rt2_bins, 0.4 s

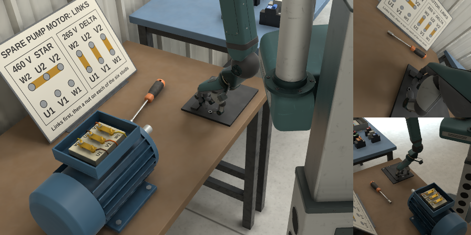R 333 304 13, 0 0 -100, 69 72 0, 9, tips 17 30 106, 18 64 108, 6 43 74. Base. Camera -720 336 868, 77 5 -64, 1 -100 -6

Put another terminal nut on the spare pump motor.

0 128 129 124 128 128 128 232 128 128 128 128 128 128 128 128 128 128 128 128
